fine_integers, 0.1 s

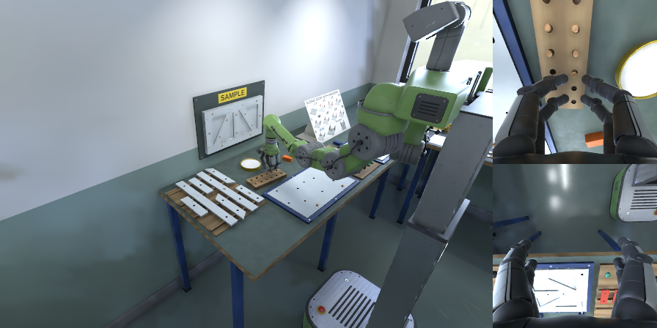R 149 -602 129, 0 0 -100, 0 100 0, 126, tips 18 -74 147, 18 74 147, -18 74 147, -18 -74 147. L 628 33 58, 0 0 -100, 99 -12 0, 20, tips 18 17 146, 18 -18 146, -18 -17 146, -18 17 147. Base. Camera -185 959 809, 63 -59 -51, -68 -73 0
14932,-60177,12863,-4,-31401,-35,12610,1844,-7384,14667,1842,7368,14672,-1842,7367,14672,-1842,-7366,14673,62799,3287,5768,-23473,-20851,-50,1950,1838,1750,14647,1842,-1801,14629,-1842,-1707,14619,-1842,1732,14665,0,0,0

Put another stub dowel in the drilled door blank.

14967,-60142,12888,-2,-31400,-21,12610,1844,-7381,14669,1842,7362,14674,-1842,7362,14674,-1842,-7362,14675,62620,3328,4686,-23469,-20857,-47,1943,1838,1824,14650,1842,-1791,14634,-1842,-1716,14614,-1842,1763,14675,8,2,3
